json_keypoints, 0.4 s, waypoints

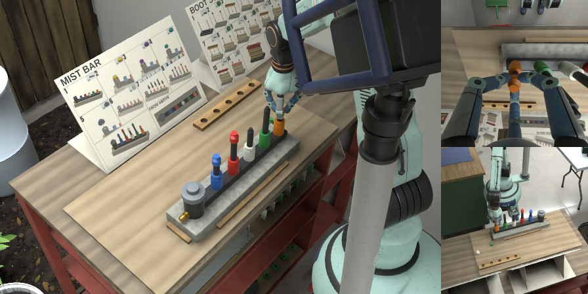R 372 -172 164, -4 -3 -100, 50 87 -5, 16, tips 0 -16 146, 14 7 145, -14 8 145. Base. Camera -176 682 1082, 46 -51 -73, -74 -67 0
{"arm": {"points": [376.5, -168.7, 283.5, 362.9, -187.9, 164.4, 380.9, -156.5, 162.8], "thumb": [0.0, -16.2, 145.8], "index": [13.9, 7.3, 145.2], "middle": [-14.1, 8.5, 145.3]}, "base": [0.0, 0.0, 0.000]}

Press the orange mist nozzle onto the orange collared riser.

{"arm": {"points": [376.7, -168.9, 284.2, 362.1, -189.8, 165.2, 382.0, -155.1, 163.4], "thumb": [0.0, -19.6, 146.2], "index": [16.1, 8.1, 145.9], "middle": [-16.3, 9.5, 145.6]}, "base": [-0.2, 0.2, 0.000]}
